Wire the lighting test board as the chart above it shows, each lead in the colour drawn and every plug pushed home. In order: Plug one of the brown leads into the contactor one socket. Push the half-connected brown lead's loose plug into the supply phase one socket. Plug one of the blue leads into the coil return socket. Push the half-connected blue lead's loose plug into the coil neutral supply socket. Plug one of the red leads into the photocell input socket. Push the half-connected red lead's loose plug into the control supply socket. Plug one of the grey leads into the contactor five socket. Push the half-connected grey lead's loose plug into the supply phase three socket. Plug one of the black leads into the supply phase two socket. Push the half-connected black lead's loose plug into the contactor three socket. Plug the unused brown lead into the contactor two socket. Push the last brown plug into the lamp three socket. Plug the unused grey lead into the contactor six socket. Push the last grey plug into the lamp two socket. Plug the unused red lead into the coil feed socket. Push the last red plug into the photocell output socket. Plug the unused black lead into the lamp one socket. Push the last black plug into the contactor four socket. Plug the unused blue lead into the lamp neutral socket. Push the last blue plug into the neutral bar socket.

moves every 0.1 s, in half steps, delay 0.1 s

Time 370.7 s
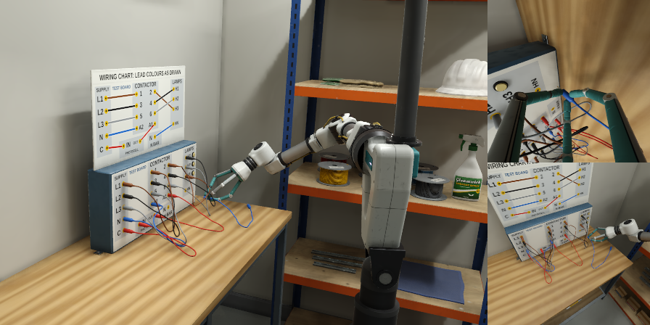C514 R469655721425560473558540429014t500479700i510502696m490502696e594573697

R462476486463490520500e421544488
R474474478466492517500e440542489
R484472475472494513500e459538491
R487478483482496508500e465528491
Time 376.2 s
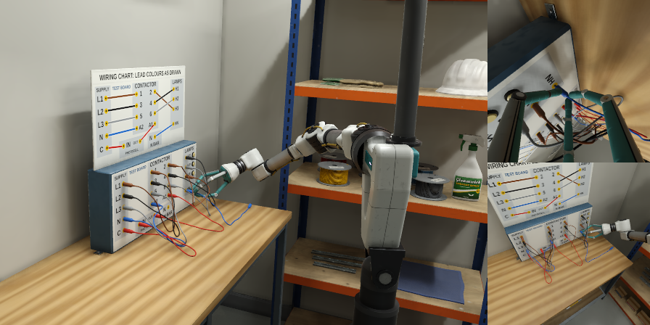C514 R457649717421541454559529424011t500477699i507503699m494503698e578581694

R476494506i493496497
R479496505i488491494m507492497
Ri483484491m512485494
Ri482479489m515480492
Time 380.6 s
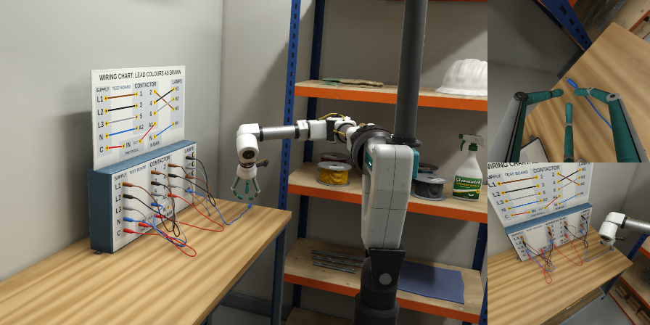C514 R510653726505582557489557418027t500480700i517510700m483510700e594573697

R505504504
hold
R503498499
hold
hold
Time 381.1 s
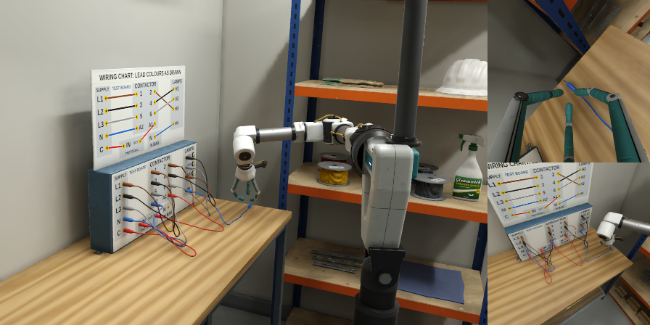C514 R510655727509582557488557419027t500480700i517510700m483510700e591575697

hold
hold
R510514514
R518530528
R521542535500502500500
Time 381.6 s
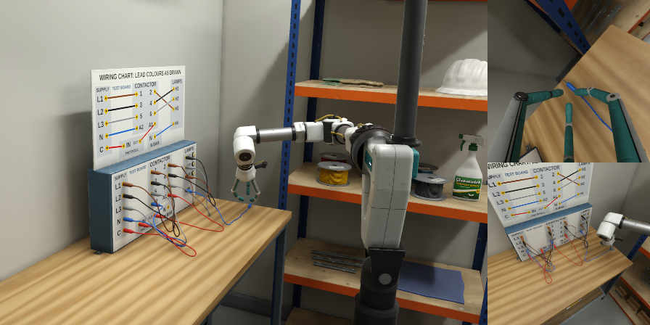C514 R511657729509582557488557419027t500480700i517510700m483510700e592575697

R519546530
R512544519
R507538509
R504526501
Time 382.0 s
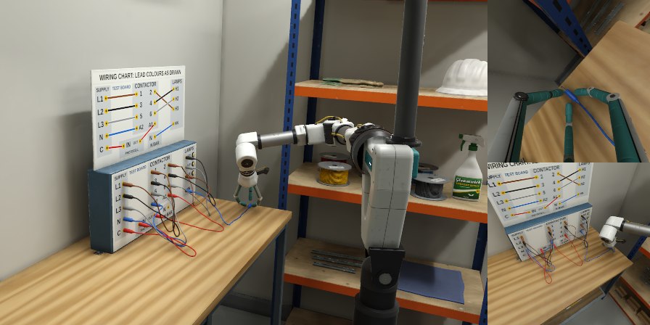C514 R513664733509582556487557419027t500480700i517510700m483510700e592576697

R503512499
hold
Ri500503501
hold
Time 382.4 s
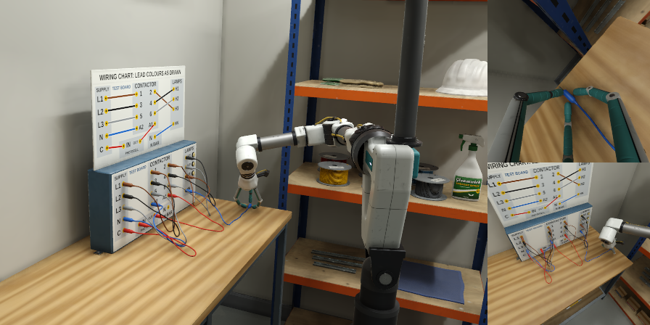C514 R513666733509582557487557419025t500480700i517507699m483507699e592576697

Ri500504501m499504501
Ri476489490m524488490
hold
hold
Ri483497494m517498494
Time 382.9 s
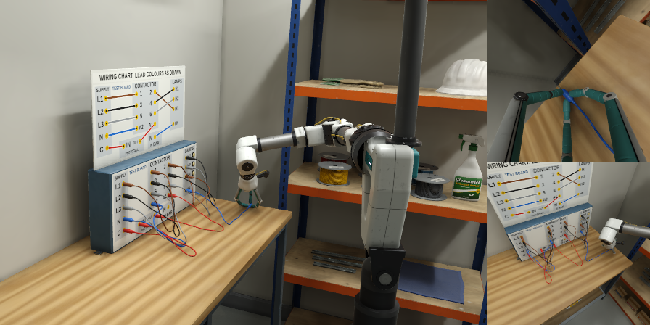C514 R514667734509582556487557419014t500480700i510501696m490500696e592577697

Ri484499495m516501495
Ri484500495
Rt500499500
hold
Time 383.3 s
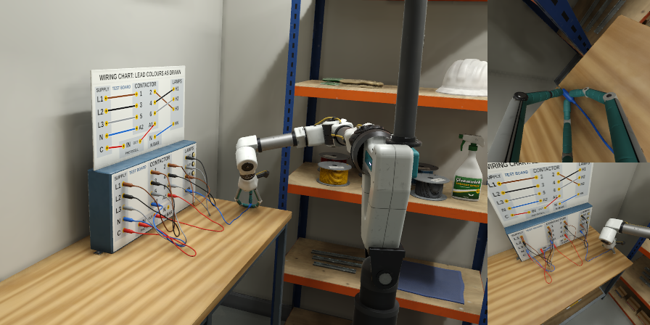C514 R514667734509582556487557419014t500480700i510502696m490502696e592576697

hold
hold
R495464485499492496500
R485430471499484491500
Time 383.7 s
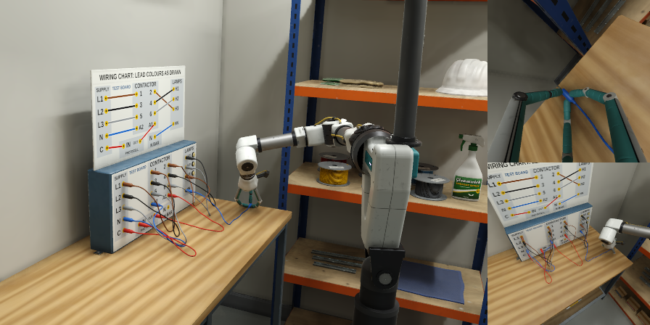C514 R514666733509582556488557419015t500479700i510502696m490502696e592576697

R473400452499472485500
R465390438499466480500
R457390425500460477500
R454392415501458475500
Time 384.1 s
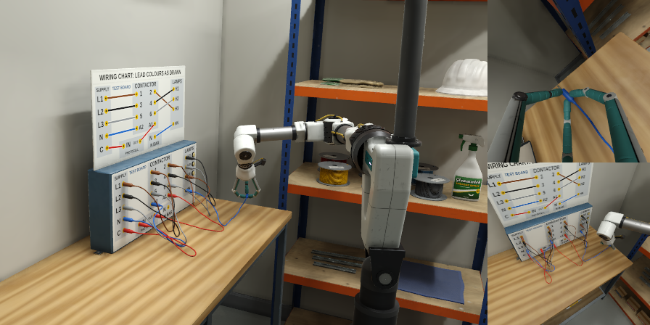C514 R508650725507582557508557418015t500479700i510502696m490502696e590575697

R454400404503456474500
R459408396505456474500
R461422386507456475500
R459434379509458476500
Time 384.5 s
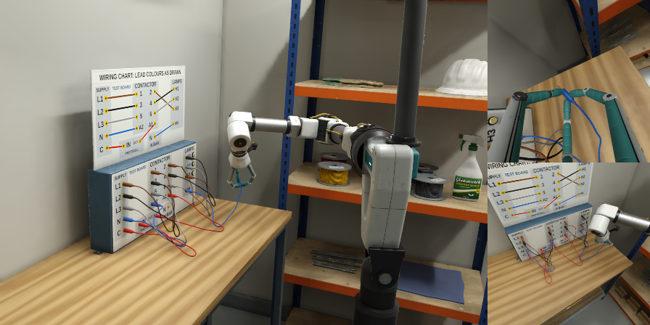C514 R501636711504580560533555423015t500479700i510502696m490502696e584575696

R452446376511458476500e412502478
R438456377512458474500e401486474
R425460385513456477500e392466465
R413462394515456478500e388454457
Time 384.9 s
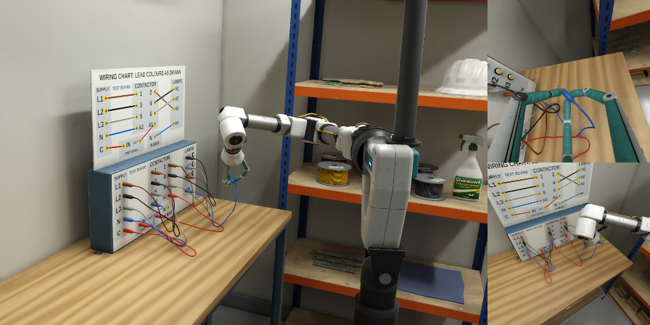C514 R493628692500576565557553437015t500479700i510502696m490502696e571575693

R404466403515456478500e392448452
R396474411516458480500e393444444
R389486419518456481500e397436437
R385502430519456483500e404432431
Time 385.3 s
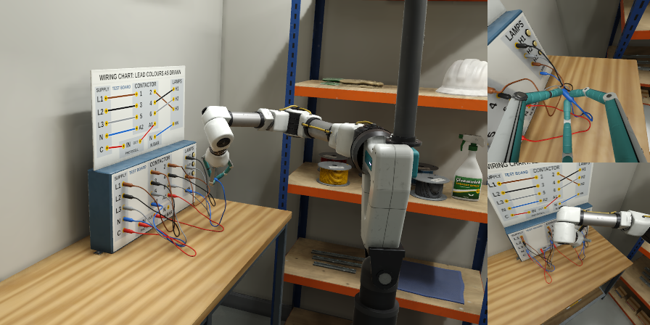C514 R474623675491570570578549461015t500479700i510502696m490502696e547564682

R391526449518456485500e419446436
R403556469518458485500
R423588495520458486500
R441610517521458489500
